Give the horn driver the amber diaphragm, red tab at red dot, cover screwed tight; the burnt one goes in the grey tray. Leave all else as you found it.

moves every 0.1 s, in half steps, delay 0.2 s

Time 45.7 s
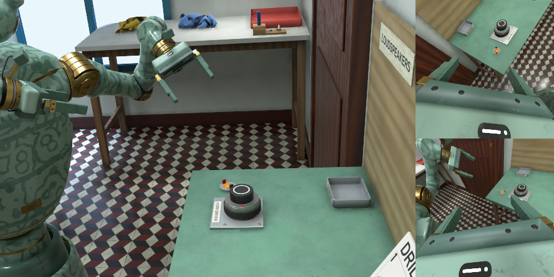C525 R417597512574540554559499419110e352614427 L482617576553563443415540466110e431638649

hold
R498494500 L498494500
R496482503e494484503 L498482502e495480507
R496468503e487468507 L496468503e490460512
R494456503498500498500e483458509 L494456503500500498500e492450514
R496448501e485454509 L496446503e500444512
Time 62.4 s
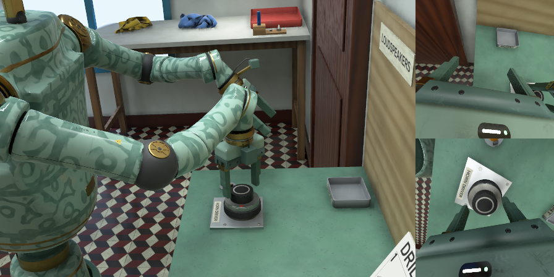C525 R508657505500600501583499556075e467605446 L532636555569571485478500402110e445611613

R500508500
hold
R500498498500500500460
R500500498500500500460
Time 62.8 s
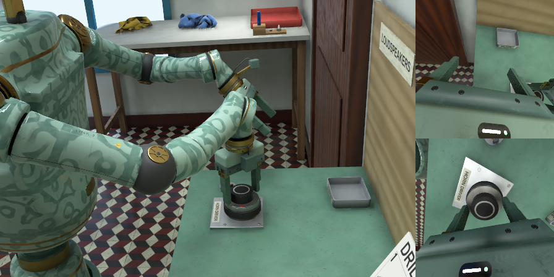C525 R508660506501600502583498556075e466607446 L532636555569571485478500402110e445611613

R500500500500500500460
R498500500500500500490
R498500500500500500490
R498500500500500500490
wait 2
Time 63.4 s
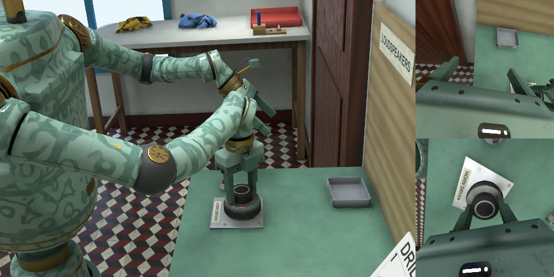C525 R508660505501600502583498556055e466607446 L532636555569571485478500402110e445611613

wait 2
R498500500500454500500
R498500500500408500500
R498500500500392500500
R498500500500392500500
R498500500500392500500
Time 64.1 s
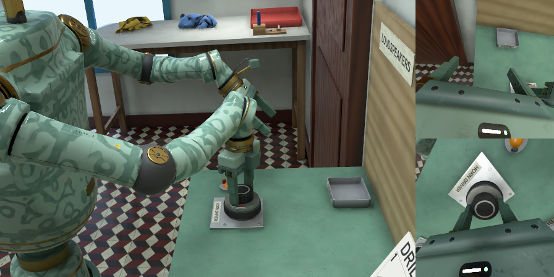C525 R508660505500600502551498586055e465608446 L532636555569571485478500402110e445611613

R498500500500392500500
R498500502500390500500
R498500502500392500500
R498500502502392500500
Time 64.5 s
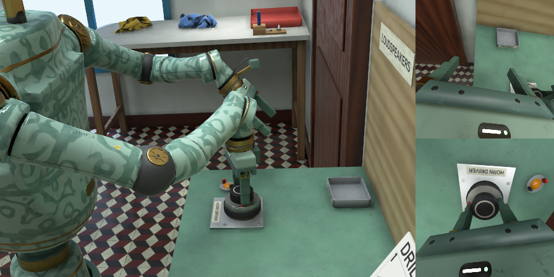C525 R508660505500600502470498595055e465608446 L532636555569571485478500402110e445611613

R498500502502390500500
R498500502500392500500
R498500502502392500500
R498500502502394500500
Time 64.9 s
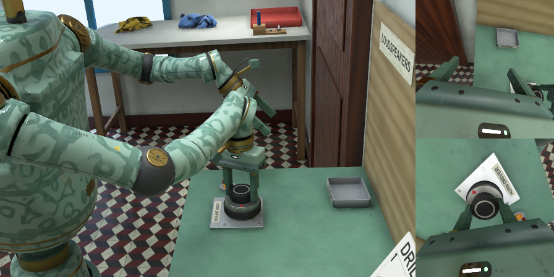C525 R508660505500600502409500541055e465609447 L532636555569571485478500402110e445611613

R498500502500390500500
R498500502500390500500
R498500502502392500500
R498500502502392500500
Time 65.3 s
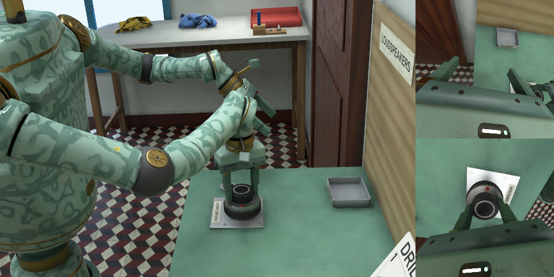C525 R508660505500600502408501460055e465609447 L532636555569571485478500402110e445611613

R498500502500390500500
R498500502502390500500
R498500502502392500500
R498500502502392500500
